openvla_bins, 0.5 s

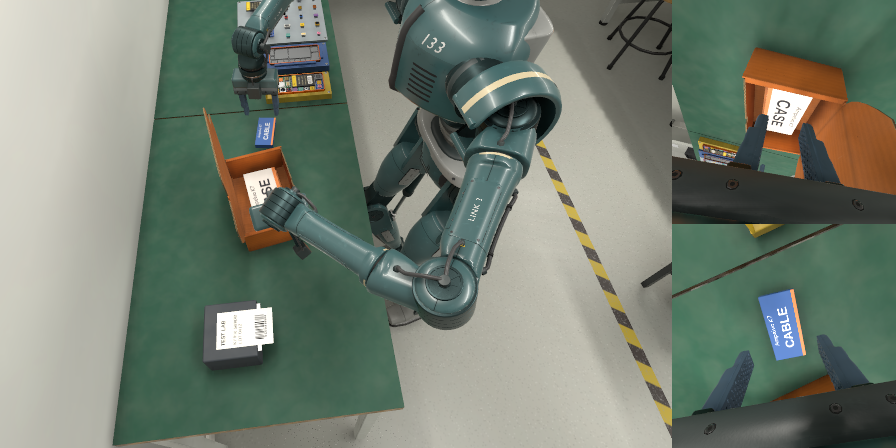R -203 -310 1184, 0 52 85, 100 1 -1, 70. L -125 -21 943, -16 2 99, -95 27 -16, 34. Base. Camera 952, 0 -51 -86

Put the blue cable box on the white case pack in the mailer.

128 128 128 128 128 128 162 126 148 78 196 110 140 80 128 128 128
